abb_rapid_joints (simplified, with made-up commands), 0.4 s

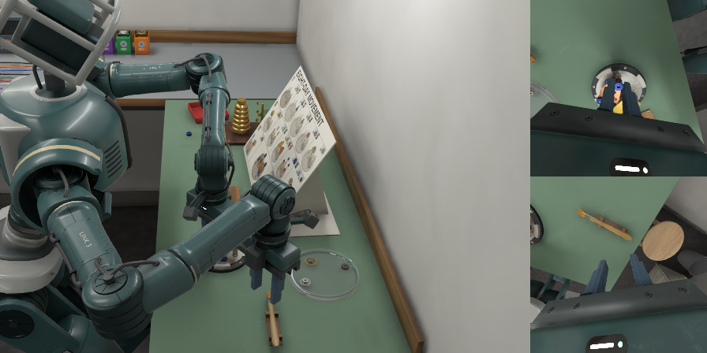R joints 95 75 -84 110 -85 100 1, 400 -369 141, 0 0 -100, 56 -83 0, 40. L joints 100 -9 -101 91 100 -78 138, 328 -130 66, 0 0 -100, -64 77 0, 14. Torso joints 331. Base. Camera 201 -1179 935, 18 82 -55, 98 -19 5
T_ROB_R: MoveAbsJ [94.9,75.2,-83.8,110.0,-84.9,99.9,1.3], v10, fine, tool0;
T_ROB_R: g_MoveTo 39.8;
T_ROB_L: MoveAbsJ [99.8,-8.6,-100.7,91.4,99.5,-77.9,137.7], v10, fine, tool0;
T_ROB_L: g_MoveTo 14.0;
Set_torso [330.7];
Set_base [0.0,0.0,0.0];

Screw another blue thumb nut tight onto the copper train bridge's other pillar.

T_ROB_L: MoveAbsJ [99.1,-8.7,-101.4,91.4,98.8,-77.3,137.7], v20, fine, tool0;
T_ROB_L: g_MoveTo 6.8;
Set_base [0.0,0.2,0.0];
